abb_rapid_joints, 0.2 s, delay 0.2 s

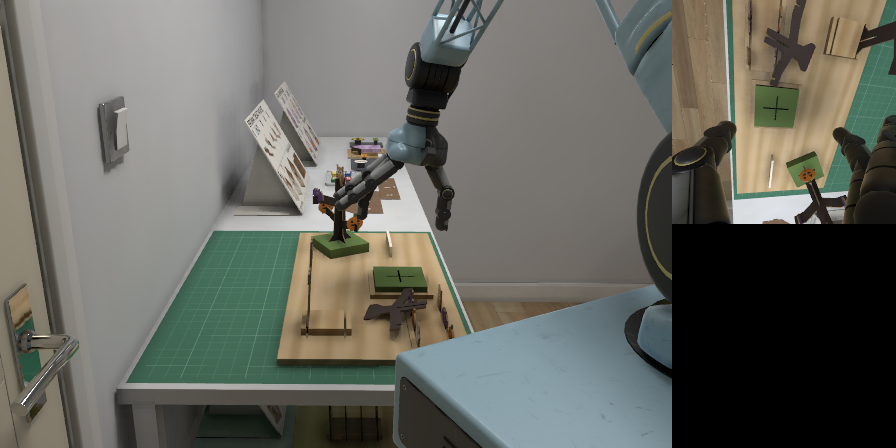R joints 23 46 10 88 2 46 -85, 795 -174 169, 6 14 -99, 38 91 15, 134, tips 0 -78 178, 30 125 157, 0 79 179, -30 125 157. Torso joints 586. Camera -169 453 538, 85 -42 -32, -45 -90 0
MoveAbsJ [23.2,45.6,10.0,88.0,2.2,46.0,-85.0], vmax, fine, tool0;
g_MoveTo 134.3;
Set_thumb [0.0,-78.3,177.8];
Set_index [30.3,124.6,157.1];
Set_middle [0.0,79.3,179.2];
Set_ring [-30.3,124.6,157.1];
Set_torso [585.5];

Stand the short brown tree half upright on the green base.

MoveAbsJ [24.7,45.0,13.2,89.9,-3.7,50.1,-98.1], vmax, fine, tool0;
g_MoveTo 107.8;
Set_thumb [0.0,-64.7,176.2];
Set_index [30.3,124.2,157.9];
Set_middle [0.0,64.0,178.3];
Set_ring [-30.3,124.2,157.9];
